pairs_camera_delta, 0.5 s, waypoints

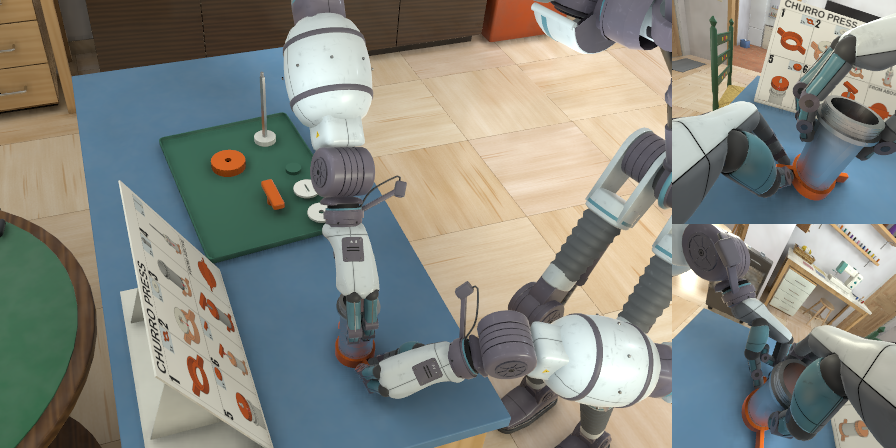R 35 158 1272, -3 76 65, 9 65 -76, 51, tips 20 19 153, 34 91 155, 9 91 154. L 59 246 1290, -47 14 87, 77 -42 49, 0, tips 21 -48 153, 24 -71 155, 8 -56 78. Base. Camera 1065, 3 -74 -67

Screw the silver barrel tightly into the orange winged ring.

R: position x=-4 y=+1 z=+2 rotation rx=-1.2 ry=+17.8 rz=+16.5 grip=-15 thumb thumb_x=+4 thumb_y=+27 thumb_z=-5 index index_x=-2 index_y=-13 index_z=-2 middle middle_x=+0 middle_y=-11 middle_z=-3 | L: position x=-1 y=-1 z=+1 rotation rx=-0.1 ry=+0.0 rz=+0.0 thumb thumb_x=+3 thumb_y=-11 thumb_z=-4 index index_x=+2 index_y=+14 index_z=-5 middle middle_x=+0 middle_y=+0 middle_z=+0 | base forward=+0 left=+0 turn_left=+0.0
